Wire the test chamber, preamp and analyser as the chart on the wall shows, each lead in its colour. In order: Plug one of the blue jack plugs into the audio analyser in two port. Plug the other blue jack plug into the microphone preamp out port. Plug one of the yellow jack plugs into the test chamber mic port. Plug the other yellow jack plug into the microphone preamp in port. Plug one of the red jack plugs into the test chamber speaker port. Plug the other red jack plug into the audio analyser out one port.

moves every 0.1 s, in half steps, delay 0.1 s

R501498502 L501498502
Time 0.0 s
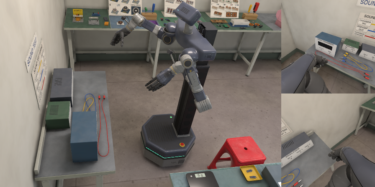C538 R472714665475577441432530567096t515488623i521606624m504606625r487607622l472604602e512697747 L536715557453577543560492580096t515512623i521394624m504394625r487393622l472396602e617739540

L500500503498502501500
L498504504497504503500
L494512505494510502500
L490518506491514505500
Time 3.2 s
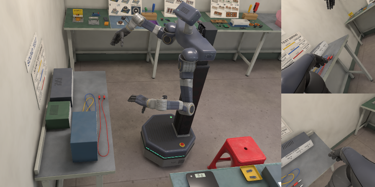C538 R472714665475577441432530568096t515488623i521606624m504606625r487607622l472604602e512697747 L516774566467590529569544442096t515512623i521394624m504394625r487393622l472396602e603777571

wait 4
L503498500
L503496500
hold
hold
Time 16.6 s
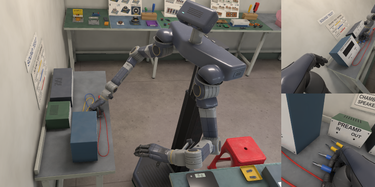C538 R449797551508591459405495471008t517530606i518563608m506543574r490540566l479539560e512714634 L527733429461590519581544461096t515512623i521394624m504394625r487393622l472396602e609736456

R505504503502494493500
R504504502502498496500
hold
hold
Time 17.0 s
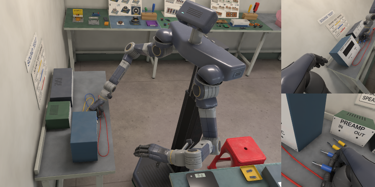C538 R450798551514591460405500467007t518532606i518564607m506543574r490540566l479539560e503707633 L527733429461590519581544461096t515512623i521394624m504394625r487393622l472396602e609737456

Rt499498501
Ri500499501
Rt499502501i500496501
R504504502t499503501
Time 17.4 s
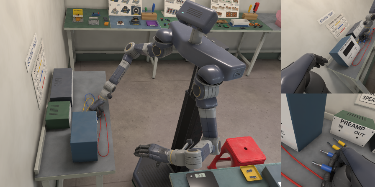C538 R449798551514591460405500467007t518532606i518563608m506543574r490540566l479539560e503707633 L527733429461590519581544461096t515512623i521394624m504394625r487393622l472396602e609737456

Ri501495500
R504506502t500503500i501495500
Ri501495500
Rt499500499i500498499r500500499
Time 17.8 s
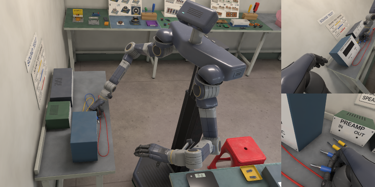C538 R450798551514591460405500467003t518533607i519560608m506543574r490540566l479539560e503707633 L527733429461590519581544461096t515512623i521394624m504394625r487393622l472396602e609737456

Rt500505497i501494497m500500497r500500497l500501498
Rt500509495i501491495l500500497
R504502502t500510496m500500497r500500497l501500497
R503498503m500500497r500500497l501500497
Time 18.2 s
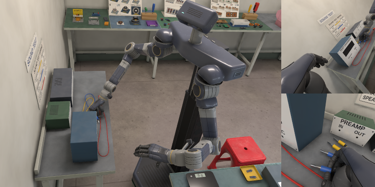C538 R450798551514591460406500467001t518534605i518558607m506543572r490540564l479539557e503707633 L527733429461590519581544461096t515512623i521394624m504394625r487393622l472396602e609737456

R501492502m500500497r500500497
R501484502t500507497m500500497r500500497l500500498
R503476500t500505498i501495498m500500497r500500497l500500498
R503472500t500503498i501496498m500500497l500500498
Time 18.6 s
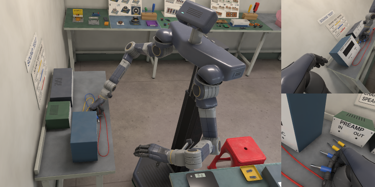C538 R450796551514591460405500467001t518534606i518558607m506544568r490540561l479539555e504706634 L527733429461590519581544461096t515512623i521394624m504394625r487393622l472396602e609737456

R503472500m500500497r500501497l500501498
R500476500m500500497
R500482500m500501498l500501499
R502488499t500504499r499501499l500501499
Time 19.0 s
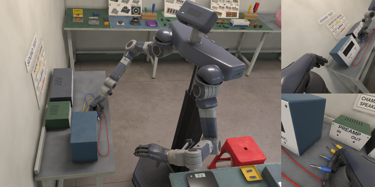C538 R450790551514591460405500467002t518534606i519558608m506544564r491541557l479540552e504703636 L527733429461590519581544461096t515512623i521394624m504394625r487393622l472396602e609737456

hold
hold
hold
hold
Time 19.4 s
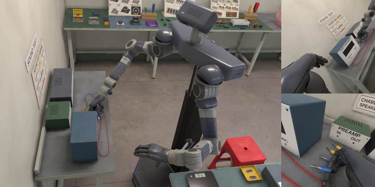C538 R450789551514591460405500467002t517534606i519558608m506544564r490541557l478541552e505703637 L527733429461590519581544461096t515512623i521394624m504394625r487393622l472396602e609737456

hold
R503498503
hold
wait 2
R500494506500506500500t501507496i501494497r500501500
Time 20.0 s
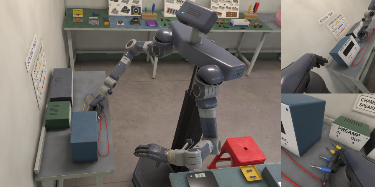C538 R450789551514591460405500467002t517534606i519558608m506544564r490541557l478541552e505703637 L527733429461590519581544461096t515512623i521394624m504394625r487393622l472396602e609737456

R498486513499514498500t501509495i501492496l500501500
R496480520497520497500m500500499r500501499
R491478526497524497500i501491496r500501499l500501499
R488478532497528497500
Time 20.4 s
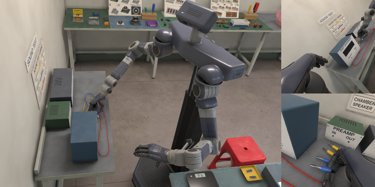C538 R449786555510590458402501479002t517534606i518558607m506545564r490542557l478542552e514709639 L527733429461590519581544461096t515512623i521394624m504394625r487393622l472396602e609737456

R485478537497532497500
R483480541496534495500
R483484541496534495500e540528494
R483486544499534496500e535526491
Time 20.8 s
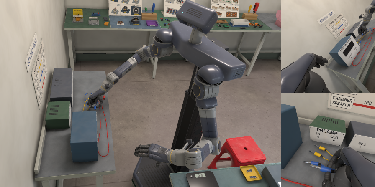C538 R445782562503589454400504500002t517534606i518558608m506544563r490543556l478542551e523715639 L527733429461590519581544461096t515512623i521394624m504394625r487393622l472396602e609737456

R483488544499534496500e534528487
R484490543496536495500e529528485
R484494543496536495500
R483494544497534497500
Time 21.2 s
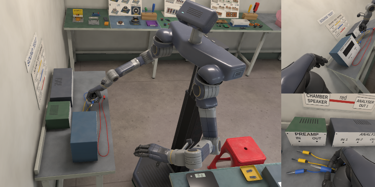C538 R441780571494588452404508527002t517534606i518558608m506544563r490543556l478542551e531721637 L527733429461590519581544461096t515512623i521394624m504394625r487393622l472396602e609736456

R483496544497534497500
R483498544496534495500
R481498543498534494500
R481500543499534496500e496514483
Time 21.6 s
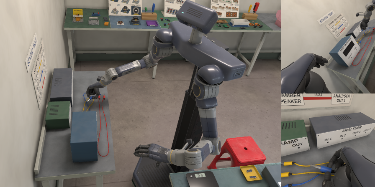C538 R435779582483587453417513554002t517534606i518558608m506544563r490543556l478542551e535727631 L527733429461590519581544461096t515512623i521394624m504394625r487393622l472396602e609737456

R481500543497534497500
R481502543496534495500
R480504541496534495500
R480504541497534497500
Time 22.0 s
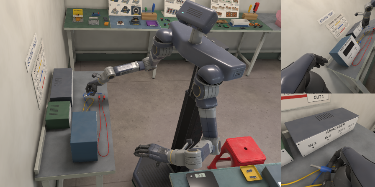C538 R430779592474586457434517573002t517534606i518558608m506544563r490543556l478542551e533730627 L527733429461590519581544461096t515512623i521394624m504394625r487393622l472396602e609737456

R480506541497536497500e475502487
R479508540498536494500
R479510540498534494500
R477514538497534497500
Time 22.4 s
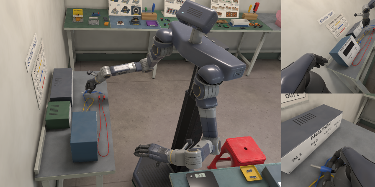C538 R425781601466587463457521588002t517534606i518558608m506544563r490543556l478542551e527730625 L527733429461590519581544461096t515512623i521394624m504394625r487393622l472396602e609736456

R476514537497534497500
R478514532497532497500
R478518527497530497500
R477522517497522497500
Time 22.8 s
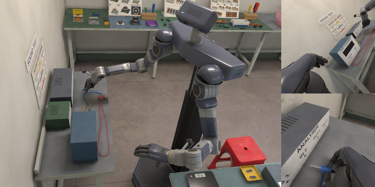C538 R420784608461587469478524595001t517534606i518558608m506544563r490543556l478542551e521730622 L527733429461590519581544461096t515512623i521394624m504394625r487393622l472396602e609736456

R475524508499514498500
R479520503500508500500
R487512500t502510496i502491495
R494504500t502509496m500501499
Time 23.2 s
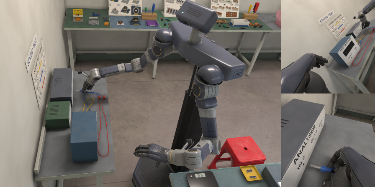C538 R414790611459587473491525596001t517534606i518558608m506544563r490543556l478542551e513728619 L527733429461590519581544461096t515512623i521394624m504394625r487393622l472396602e609736456

R500500500
Re495494504
hold
hold
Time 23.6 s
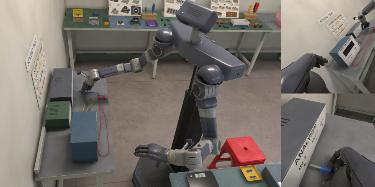C538 R414791611459587473491525596002t518534606i519558608m506545562r490543556l478542551e512727619 L527733429461590519581544461096t515512623i521394624m504394625r487393622l472396602e609736456

hold
R500498500
R496500498502500499500
R495500497500498497500
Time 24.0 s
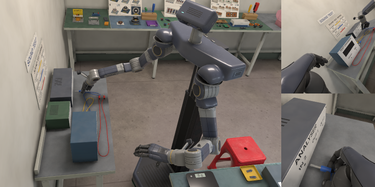C538 R413791611459587474491525596002t518534606i519558608m506545562r490543556l478542551e511727619 L527733429461590519581544461096t515512623i521394624m504394625r487393622l472396602e609736456

R495500497
R494498500
R494498500502498499500
R493498498
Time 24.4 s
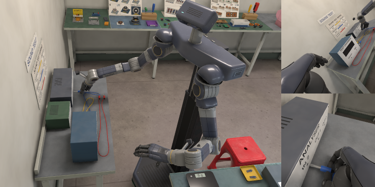C538 R412791610460588473490525596002t518534606i519558608m506545562r490543556l478542551e510726618 L527733429461590519581544461096t515512623i521394624m504394625r487393622l472396602e609736456

R492498499
R492496497
R492496497
R492496497
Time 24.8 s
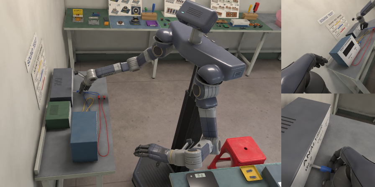C538 R409791609461588473490524596002t518534606i519558608m506545562r490543556l478542551e507725617 L527733429461590519581544461096t515512623i521394624m504394625r487393622l472396602e609736456

R492496497
R492496499
R492498499
R490498498
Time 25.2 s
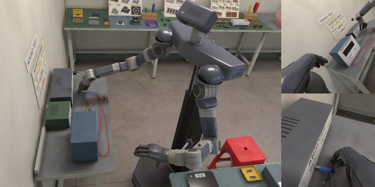C538 R408790609461588474490524596002t518534606i519558608m506545562r490543556l478542551e505724617 L527733429461590519581544461096t515512623i521394624m504394625r487393622l472396602e609736456

R489498496t502511495i502489494
R486498496t502513494i502487493
R486498496t502515492i502486491
R485496495t503517491i502484490
